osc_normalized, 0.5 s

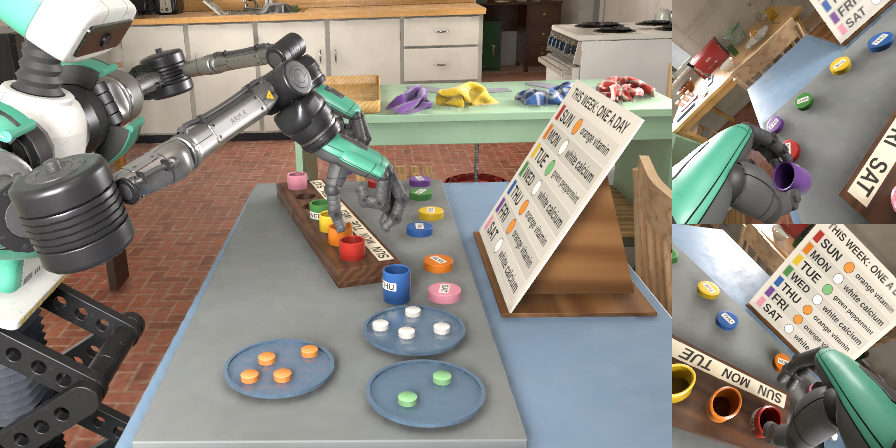R 582 -116 89, 0 2 -100, 98 18 0, 47, tips 15 15 124, 24 78 125, 6 77 125, -10 41 64, -22 40 58. L 541 312 77, -1 1 -100, -100 8 1, 28, tips 15 -26 124, 23 -70 125, 6 -69 125, -10 -40 63, -21 -39 57. Base. Camera 592 -1100 434, -5 94 -33, 100 4 -3

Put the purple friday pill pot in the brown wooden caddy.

[0.227, -0.504, -0.060, -0.017, -0.008, 0.002, 0.01, 0.000, 0.000, 0.000, 0.000, 0.000, 0.000, 0.000, 0.000, 0.000, 0.000, -0.002, 0.006, 0.000, 0.000, 0.000, -0.242, -0.560, 0.198, 0.000, 0.000, 0.000, 0.72, 0.000, 0.000, 0.000, 0.000, 0.000, 0.000, 0.000, 0.000, 0.000, 0.001, 0.001, -0.016, -0.002, -0.001, -0.015, 0.000, 0.000, 0.000]
